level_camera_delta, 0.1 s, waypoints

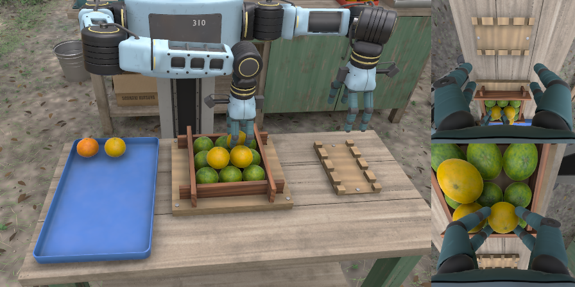R 77 581 714, 0 100 0, -10 0 99, 37, tips 19 -26 130, 19 26 131, -19 26 131, -19 -26 131. L 339 492 711, 0 100 0, 10 0 -99, 100, tips 19 58 131, 19 -58 131, -19 -58 131, -19 58 131. Base. Camera 692, 2 65 76, 100 -3 0

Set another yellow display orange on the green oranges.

R500502500500500500486t500505499i500488497m500490497r500510497 L500500500500500500499t500499500i500500500m500500500r500500500 B500500500
